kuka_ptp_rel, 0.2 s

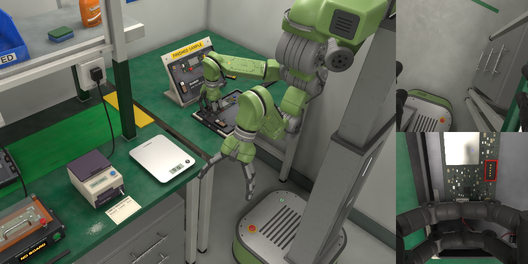R joints -38 15 38 41 142 114 1, 484 113 774, 2 0 -100, -100 3 -2, 0, tips 18 -6 126, 18 6 125, -18 6 130, -18 -6 129. L joints 94 -37 57 120 107 162 -146, 55 507 968, -3 38 -93, 93 34 11, 126, tips 18 74 147, 18 -74 147, -18 -74 147, -18 74 147. Torso joints 685. Base. Camera -350 1060 1746, 52 -55 -65, -71 -71 3

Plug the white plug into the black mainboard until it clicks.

R: PTP_REL {A1 -0.23, A2 -0.82, A3 2.62, A4 0.50, A5 -1.75, A6 3.25, A7 -1.48}
R: SET_thumb({thumb_x -0.1, thumb_y 0.0, thumb_z 1.2})
R: SET_index({index_x 0.0, index_y -0.7, index_z 1.2})
R: SET_middle({middle_x 0.0, middle_y -1.2, middle_z 0.6})
L: PTP_REL {A1 0.36, A2 -0.11, A3 0.12, A4 0.03, A5 0.18, A6 0.05, A7 -0.25}
